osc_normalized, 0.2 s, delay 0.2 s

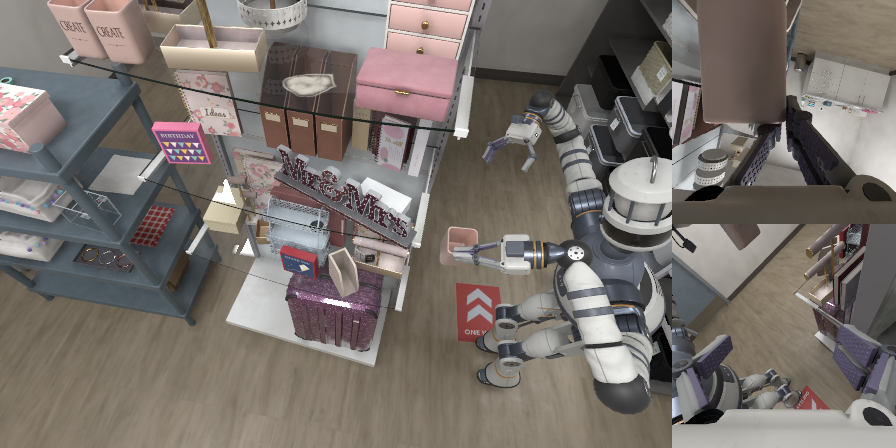R 329 -250 1132, 36 75 -56, 67 -63 -39, 120. L 493 156 1210, 93 -8 -37, -1 97 -23, 4. Camera 712 656 1972, 10 -57 -81, -98 -17 0

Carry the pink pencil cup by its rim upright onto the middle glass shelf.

[0.000, 0.000, 0.000, 0.000, 0.000, 0.000, -1.00, 0.044, -0.205, 0.196, 0.102, -0.025, -0.090, 1.00]
